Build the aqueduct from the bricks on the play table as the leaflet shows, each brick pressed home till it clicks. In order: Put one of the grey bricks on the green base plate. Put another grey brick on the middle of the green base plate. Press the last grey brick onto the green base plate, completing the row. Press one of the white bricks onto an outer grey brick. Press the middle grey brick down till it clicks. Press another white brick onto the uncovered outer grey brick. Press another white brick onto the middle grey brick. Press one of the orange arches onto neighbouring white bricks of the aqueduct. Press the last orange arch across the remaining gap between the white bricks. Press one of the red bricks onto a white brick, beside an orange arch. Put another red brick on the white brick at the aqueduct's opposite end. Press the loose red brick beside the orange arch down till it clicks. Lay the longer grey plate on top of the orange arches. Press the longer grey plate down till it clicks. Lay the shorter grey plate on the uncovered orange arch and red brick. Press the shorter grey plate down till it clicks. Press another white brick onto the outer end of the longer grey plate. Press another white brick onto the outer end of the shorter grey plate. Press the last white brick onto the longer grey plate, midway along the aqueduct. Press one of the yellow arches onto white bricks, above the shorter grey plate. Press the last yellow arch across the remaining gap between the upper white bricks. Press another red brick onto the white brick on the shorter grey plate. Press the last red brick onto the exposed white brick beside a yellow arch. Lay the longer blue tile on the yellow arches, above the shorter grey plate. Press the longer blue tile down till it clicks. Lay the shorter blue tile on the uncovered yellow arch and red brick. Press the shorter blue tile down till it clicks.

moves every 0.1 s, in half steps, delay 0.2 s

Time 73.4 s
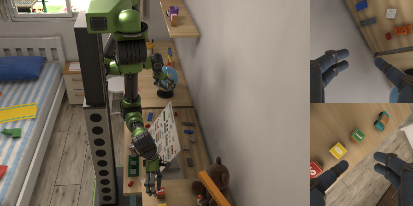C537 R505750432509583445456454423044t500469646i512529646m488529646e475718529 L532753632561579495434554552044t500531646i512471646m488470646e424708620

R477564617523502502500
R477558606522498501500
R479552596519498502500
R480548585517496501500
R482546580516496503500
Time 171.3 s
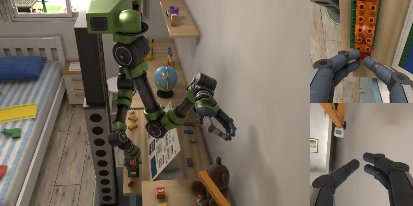C537 R562653415548530417581520554006t500488646i512511647m488511647e510713495 L476801505501600500600499506006t500512646i512489647m488489646e465711582

hold
L498504505
L498508505
L497516507
L499522508
L499528508t500500501
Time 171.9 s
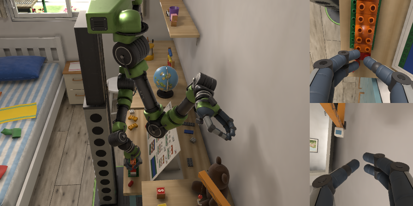C537 R562653416548530417581520554006t500488646i512511647m488511647e510713495 L476802505501600500600499506006t500512645i512489647m488489646e465711582

L499530508500500500500
hold
hold
hold
L499526508t500502502i500500502
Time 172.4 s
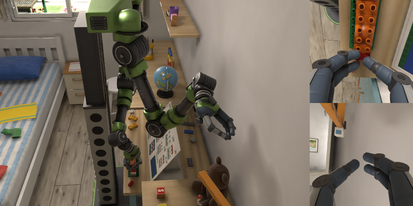C537 R562653416548530417581521554006t500488646i512511647m488511647e510713495 L476802505501600500600499506005t500511644i512489645m488489646e465710581

L499504508
L499478508t500508502i500494502m500494500
L499456508t500519502i500483502m500486500
L500440509t500526500i500474500m500479500
L514448524t500516499i500483499
L528468541t500506499i500492499
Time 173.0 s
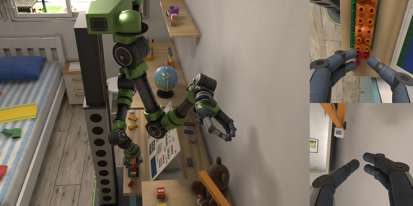C537 R562653415548530417581520554006t500488646i512511647m488511647e510713495 L476798505501600500600499506025t500523647i512480648m488481647e466712584

L534486546
L532498542
L519502526
L509502515
hold
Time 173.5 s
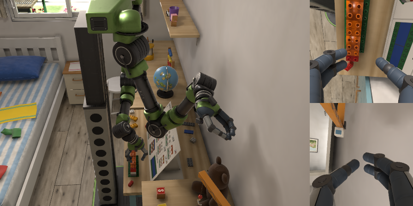C537 R562653416548530417581520554006t500488646i512511647m488511647e510713495 L481793512500600500600500506049t500534646i512467647m488468647e468715594

hold
hold
hold
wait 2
L499502502
hold
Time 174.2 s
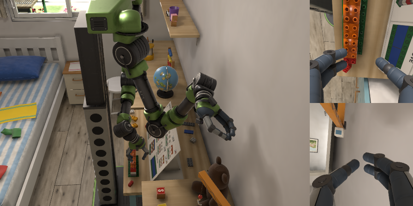C537 R562653416548530417581520554006t500488646i512511647m488511647e510713495 L482793513501600500600499506049t500534646i512467647m488468647e468716596

hold
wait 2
Lt500506502i500494502m500494502
Lt500519503i500481503m500481503
Lt500531502i500469502m500467502
Lt500531499i500470499m500467499
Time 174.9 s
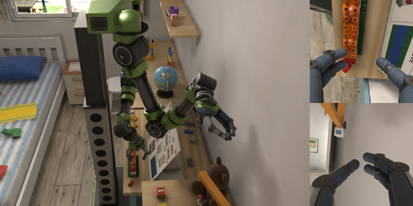C537 R562653415548530417581520554006t500488646i512511647m488511647e510713495 L482793513501600500600499506055t500537647i512464648m488464648e468716596

Lt500521497i500477497m500478497
Lt500513497i500486497m500488497
Li500493498
hold
L498498504t500496500i500503500m500503500
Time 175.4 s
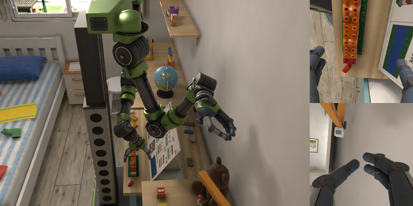C537 R562653415548530417581520554006t500488646i512511647m488511647e510713495 L482793513501600500600499506126t500573646i512428647m488428647e468716596

L501492507500498500500t500488500i500512500m500512500
L508488512500496500500
L511484516500494500500t500490499i500510499m500510499
L512482516t500490499i500510499m500510499
L514480517500494500500t500489500i500511500m500510500
L515478520500494500500t500488500i500512500m500511500
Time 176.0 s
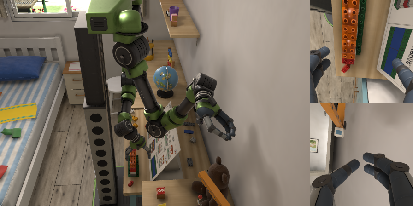C537 R562653415548530417581520554006t500488646i512511647m488511647e510713495 L484792515501600500600500507106t500563646i512439647m488439647e469716598

L518474523500492500500t500488498i500512498m500512498
L521470527500492500500t500488494i500512494m500511495
L525466528501490498500t500487488i500513488m500512489
L526466531501490498500t500487486i500512486m500513486
L526464531501488498500t500489490i500511490m500511489
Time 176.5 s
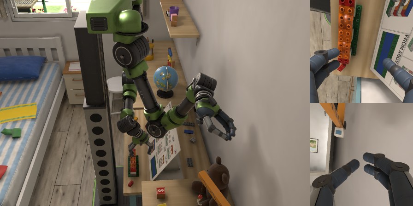C537 R562653415548530417581520554006t500488646i512511647m488511647e510713495 L487787519500600500599500512070t500544643i512457645m488456645e469718602

L526464531500490500500t500499500i500500499m500501500
L526464531500490500500t500493497i500504498m500504499
L527462532500490500500t500498498i500502498m500502498
L528462534501488498500t500499497i500502498m500502496
L528462534501488498500t500500499i500502499m500501498
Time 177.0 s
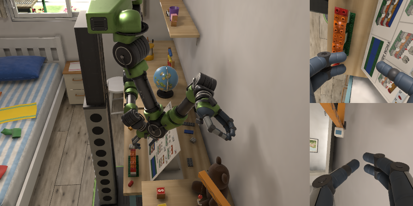C537 R562653415548530417581520554006t500488646i512511647m488511647e510713495 L492781524501600500598499519046t500532632i512469633m488468634e470719607

L529464533501488498500i500501500m500502500
L527464534500488500500m500502500
L527464534500488500500
L527464532500488500500
L529466533500490500500
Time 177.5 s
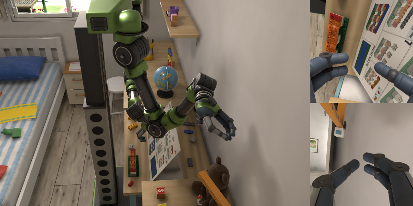C537 R562653415548530417581520554006t500488646i512511647m488511647e510713495 L499773531501600500596499527039t500529629i512473630m488473631e471719612

L529466533501490498500
L527468532501490498500
L526470529501490498500
L525474528500490500500
L525476528500490500500
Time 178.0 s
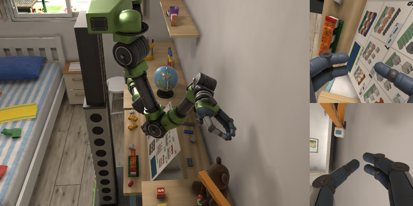C537 R562653415548530417581520554006t500488646i512511647m488511647e510713495 L505766537501600500594499534039t500529629i512473630m488473631e471720615

L525476528500490500500
L525476528501490498500
L524478526501490498500
L521480522500492500500
L520484520500492500500
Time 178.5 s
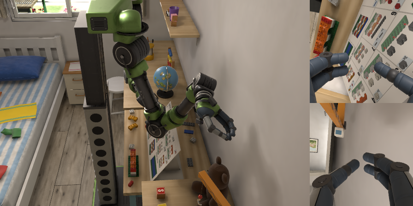C537 R562653415548530417581520554006t500488646i512511647m488511647e510713495 L510761542501600500591499541039t500529629i512473630m488473631e471720618

L520484520500492500500
L521484522500492500500
L524484526500492500500
L530480531500490500500
L538478537501486498500
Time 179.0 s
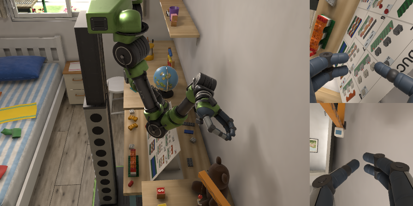C537 R562653415548530417581520554006t500488646i512511647m488511647e510713495 L516757547501600500588499547039t500529629i512473630m488473631e471720618

L545476542501484498500
L548478545501482498500
L549480548500482500500
L552482549500482500500
L555486553501480498500
